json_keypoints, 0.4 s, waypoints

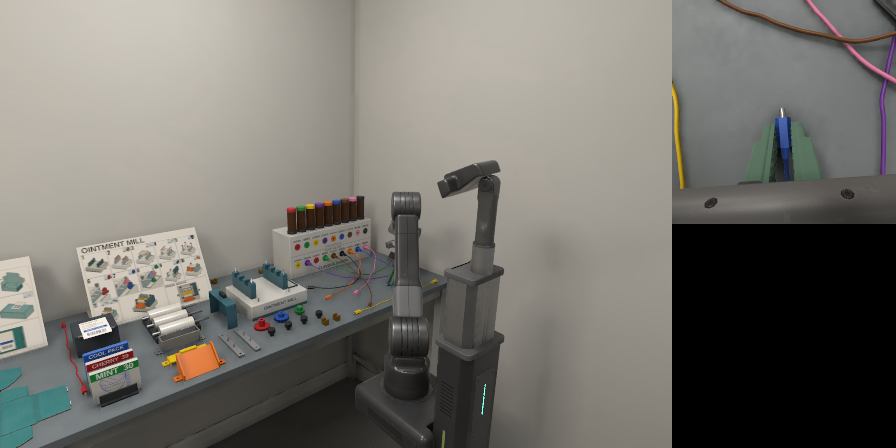R 452 -312 15, 5 45 -89, 99 -12 0, 12. Base. Camera -720 867 732, 77 -58 -27, -60 -80 -1
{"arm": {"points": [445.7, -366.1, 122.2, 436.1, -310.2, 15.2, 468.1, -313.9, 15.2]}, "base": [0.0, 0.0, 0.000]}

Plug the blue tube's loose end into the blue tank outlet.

{"arm": {"points": [474.3, -351.9, 227.6, 496.5, -300.9, 120.8, 513.3, -312.2, 120.8]}, "base": [0.1, 0.0, 0.000]}
